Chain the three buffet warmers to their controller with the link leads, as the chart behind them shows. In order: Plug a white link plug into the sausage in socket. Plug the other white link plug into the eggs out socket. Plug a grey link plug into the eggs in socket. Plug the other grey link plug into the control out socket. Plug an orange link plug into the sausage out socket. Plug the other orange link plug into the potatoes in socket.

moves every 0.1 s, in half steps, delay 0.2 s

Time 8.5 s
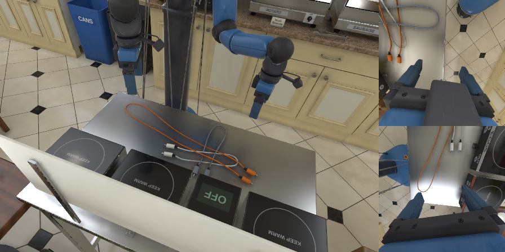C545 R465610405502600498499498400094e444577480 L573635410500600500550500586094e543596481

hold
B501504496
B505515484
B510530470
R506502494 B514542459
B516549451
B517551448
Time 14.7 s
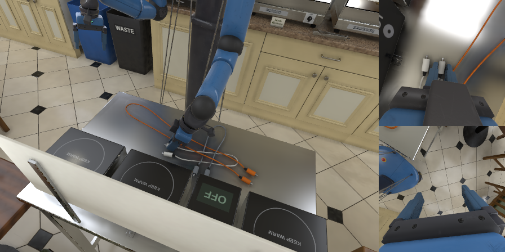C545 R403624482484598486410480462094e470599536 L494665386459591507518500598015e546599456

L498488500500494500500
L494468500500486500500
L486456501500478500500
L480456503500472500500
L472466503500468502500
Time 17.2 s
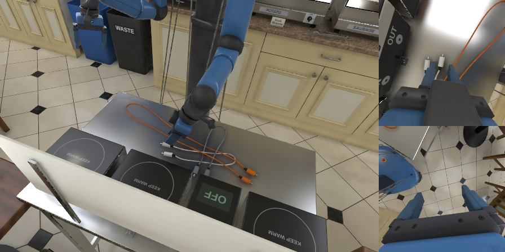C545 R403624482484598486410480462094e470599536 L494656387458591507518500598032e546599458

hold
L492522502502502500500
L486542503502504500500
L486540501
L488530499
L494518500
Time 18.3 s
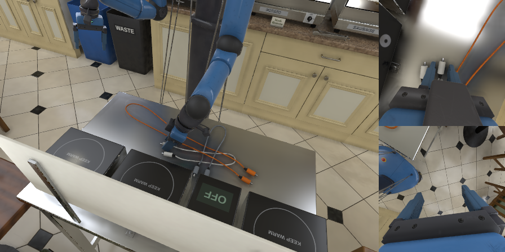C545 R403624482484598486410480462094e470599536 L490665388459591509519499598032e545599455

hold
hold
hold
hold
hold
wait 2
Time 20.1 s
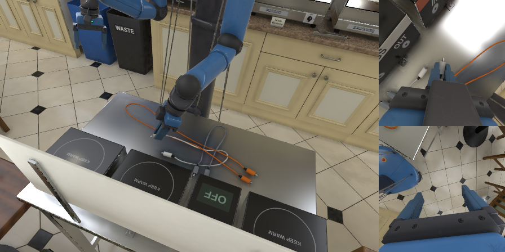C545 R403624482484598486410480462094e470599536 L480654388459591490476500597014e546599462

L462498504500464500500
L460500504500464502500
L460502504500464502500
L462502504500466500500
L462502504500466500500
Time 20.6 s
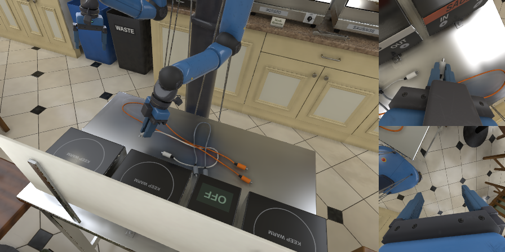C545 R403624482484598486410480462094e470599536 L469653389464591477445500584014e543599462

L462502502500464500500
L462504500500464500500
L462504498500464502500
L464508494502464502500
L468512489502466500500
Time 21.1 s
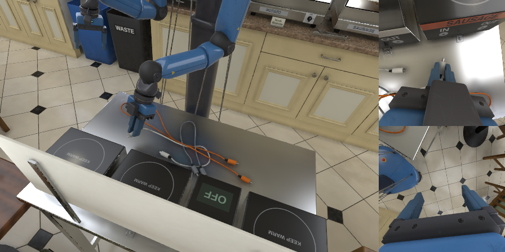C545 R403624482484598486410480462094e470599536 L458655390474590466420500560014e536598458

L475516481500470500500
L483516477500476500500
L493510484500486500500
L498504494
hold
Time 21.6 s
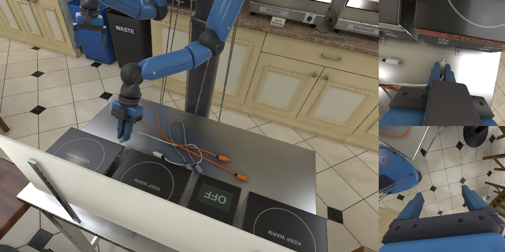C545 R403624481484598486410480462094e470599536 L451658385484591461407499536014e526595453

L500498500500500500500
hold
hold
L499500484
L497498468
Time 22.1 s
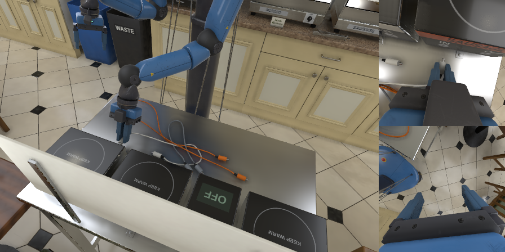C545 R403624482484598486410480462094e470599536 L451659385485591461406499535014e526595453

L494498466
L493500472
L491498476
L491498476
L489496475
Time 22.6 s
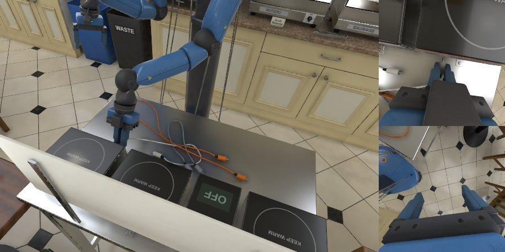C545 R403624481484598486410480462094e470599536 L450659377485591461406500535014e522592447

L489498473
L489498473
hold
L496498494
L500498504
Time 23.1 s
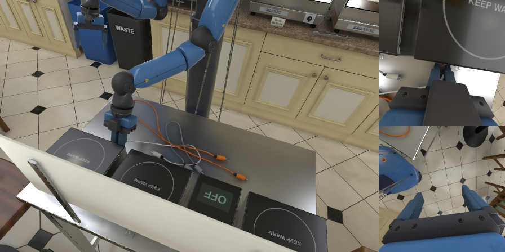C545 R404624482484598486410479462094e470599536 L449659375486591462406500535014e519591445

L502496506
hold
hold
hold
hold
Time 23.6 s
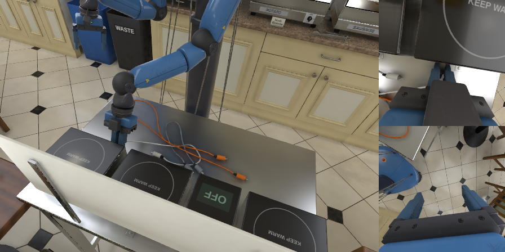C545 R403624481484598487410480462094e470599535 L449659375485591461406499535014e521592446

hold
hold
hold
hold
L502498502
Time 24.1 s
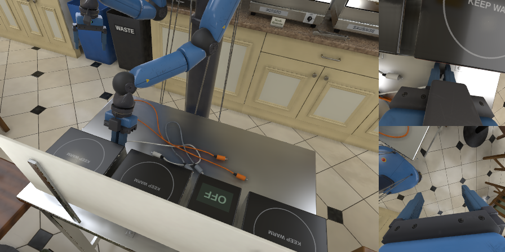C545 R403624481484598487410480462094e470599536 L449659375485591461406499535014e521592446

hold
hold
hold
L500498500
hold
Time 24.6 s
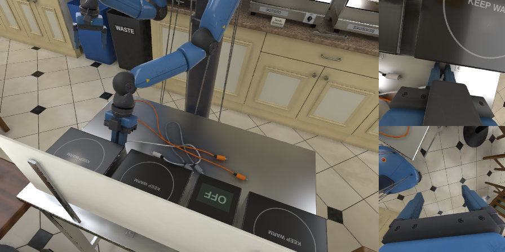C545 R403624481484598486410480462094e470599536 L449659375485591461406499535014e521592446

hold
hold
L500500500500500500517
hold
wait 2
L502498502
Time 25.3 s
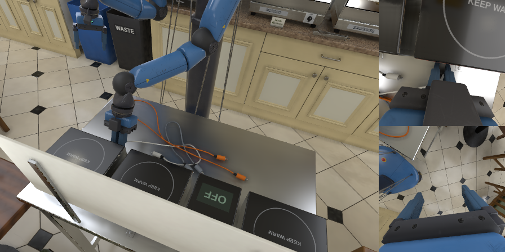C545 R403624482484598486410480462094e470599536 L449659375485591461406499535018e520591446

L503478512500506500500
L507454524500512500500
L515452525500522500500
L521464517500532498500
L530476507500536498500
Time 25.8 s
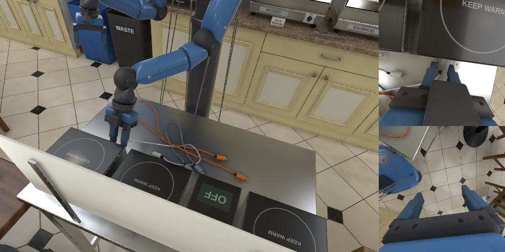C545 R403624481484598486410480462094e470599536 L450652378482591462409499541031e525594450

L534486500500538500500
L538496494500538500500
L538500492500538500500
L538500492502536498500
L538502494500536498500
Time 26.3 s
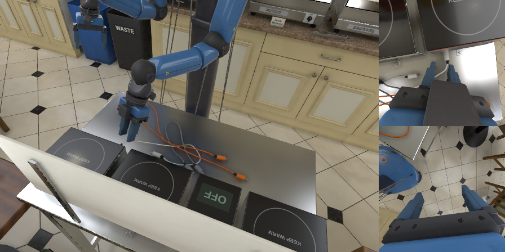C545 R403624481484598486410480462094e470599536 L459648379470591470429500571031e534597453

L538502494500538500500
L540502492500538500500
L541502490500536498500
L540502492500536498500
L538500492500538500500
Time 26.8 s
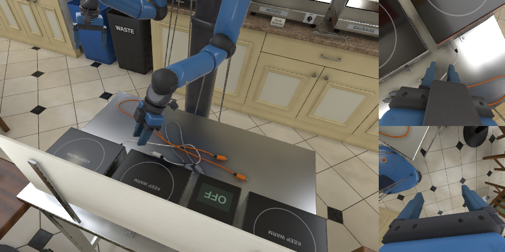C545 R403624482484598486410480462094e470599536 L470648377462591483459500591031e539597452

L540502494500538500500
L540502492500536498500
L540504492500536498500
L540508494500538498500
L538512494500538498500
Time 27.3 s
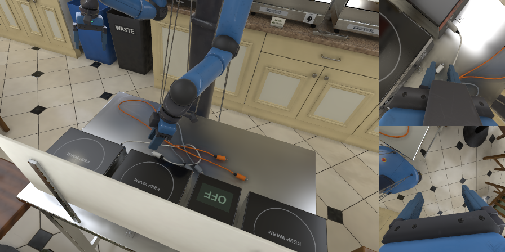C545 R403624482484598486410480462094e470599536 L481649375459591497493500600031e540597448

L522522497500536500500
L504532504500532498500
L494524504500520498500
L496512502
hold
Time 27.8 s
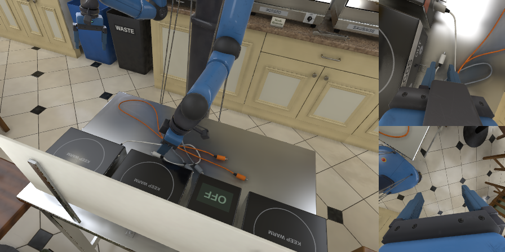C545 R404624481484598486410480462094e470599536 L487654374461592510524500597031e540595442

hold
L500498500
hold
L498502500
L492518502
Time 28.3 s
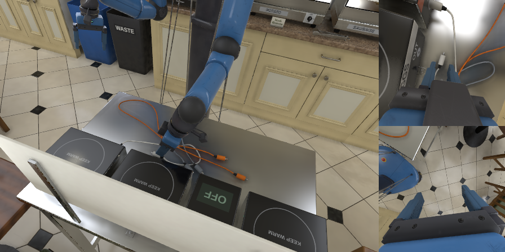C545 R403624482484598486410480462094e470599536 L487656375462592511527500596031e539595442

L484538505
L482542505
L486534505
L492520504
L496508502
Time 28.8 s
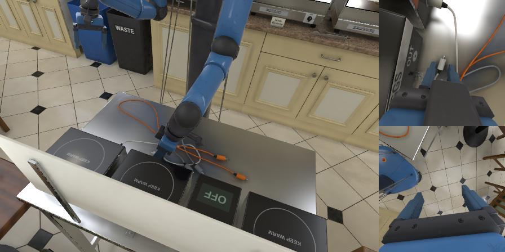C545 R403624482484598486410480462094e470599536 L484663375462592511527499596031e538594440

hold
L500500500
hold
hold
L500500500500500500468
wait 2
